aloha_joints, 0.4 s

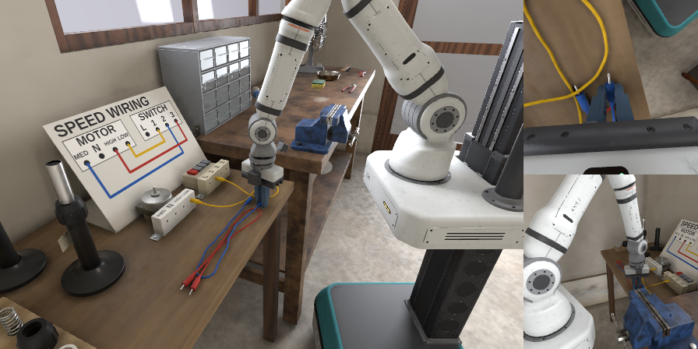R joints -1 36 126 0 18 128, 480 4 12, 1 0 -100, -79 61 -1, 10. Torso joints 505. Camera 479 738 514, 0 -87 -49, -100 0 0
[-0.010, 0.633, 2.191, -0.001, 0.310, 2.237, 0.09, 0.505]

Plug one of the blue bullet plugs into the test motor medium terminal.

[-0.032, 0.575, 2.175, 0.000, 0.385, 2.165, 0.00, 0.505]
